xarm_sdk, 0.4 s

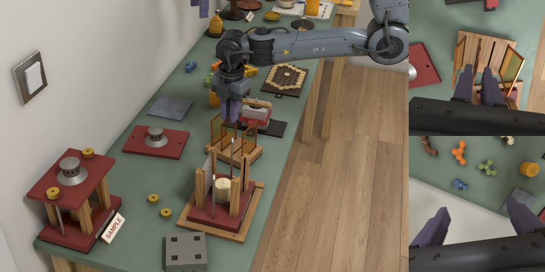R 218 -326 264, 0 0 -100, 0 100 0, 94. L 261 106 128, 0 0 -100, -60 80 0, 18. Base. Camera 639 1112 869, -23 -76 -60, -96 29 0
right.set_servo_cartesian([218.0, -325.5, 263.6, 180.0, 0.0, 180.0])
right.set_gripper_position(850)
left.set_servo_cartesian([261.0, 106.4, 127.7, 180.0, 0.1, -143.2])
left.set_gripper_position(161)
base.move(0.0, 0.0, 0.0)

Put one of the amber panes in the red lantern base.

left.set_servo_cartesian([261.0, 106.6, 107.0, 180.0, 0.1, -143.7])
left.set_gripper_position(0)
